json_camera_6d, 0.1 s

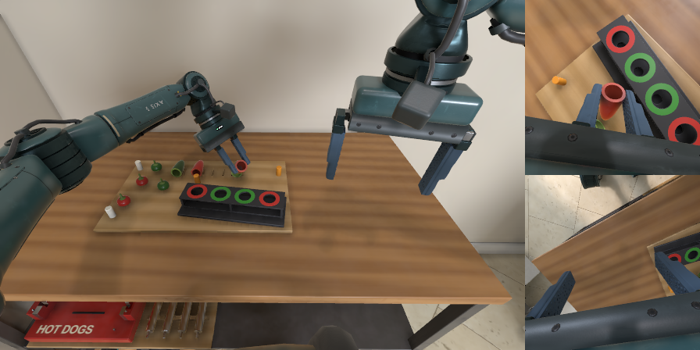R 154 1 321, 0 76 65, -97 -16 19, 110. L -59 -27 615, 48 80 35, -75 58 -30, 30. Base. Camera 482, 0 -76 -65
{"right": {"position": [0.154, 0.001, 0.321], "rotation": [-0.253, 0.625, -0.739, -0.967, -0.164, 0.193], "gripper": 0.110}, "left": {"position": [-0.059, -0.027, 0.615], "rotation": [0.445, 0.120, -0.887, -0.754, 0.585, -0.299], "gripper": 0.030}, "base": [0.000, 0.000, 0.000]}

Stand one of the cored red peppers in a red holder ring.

{"right": {"position": [0.154, 0.001, 0.321], "rotation": [-0.253, 0.625, -0.739, -0.967, -0.164, 0.193], "gripper": 0.110}, "left": {"position": [-0.043, -0.025, 0.598], "rotation": [0.463, -0.034, -0.886, -0.679, 0.629, -0.379], "gripper": 0.028}, "base": [0.000, 0.000, 0.000]}
